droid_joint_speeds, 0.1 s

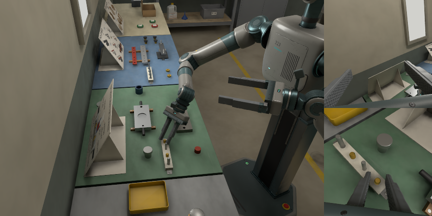R joints 47 36 -69 107 -150 66 47, 667 -120 889, 55 22 -80, 36 -93 0, 36. L joints 39 53 -11 134 -107 48 9, 585 186 1363, 66 -74 -7, -75 -66 -5, 128. Torso joints 824. Base. Camera 1071 744 1829, -33 -72 -61, -91 41 0

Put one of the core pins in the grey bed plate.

[0.00, 0.00, 0.00, 0.00, 0.00, 0.00, 0.00, 1.00, 0.00, 0.00, 0.00, 0.00, 0.00, 0.00, 0.00, 0.00, 0.000, 0.000, 0.000, 0.00]
